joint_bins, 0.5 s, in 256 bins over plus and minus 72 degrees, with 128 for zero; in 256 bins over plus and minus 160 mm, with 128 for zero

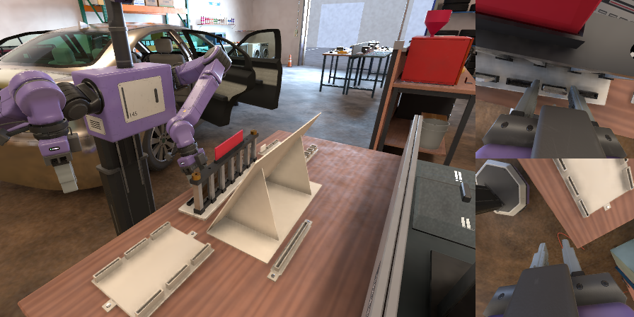R joints 149 99 51 120 -30 -144 17, 370 -430 211, 0 0 -100, 91 -42 0, 29. L joints 113 -4 56 97 -75 -67 125, 463 -65 41, 37 3 -93, 9 -100 0, 56. Torso joints 791. Base. Camera 992 -650 537, -49 75 -45, 84 54 -1

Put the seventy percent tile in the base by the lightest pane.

128 128 128 128 128 128 128 80 145 144 137 146 142 118 125 153 128 128 128 128
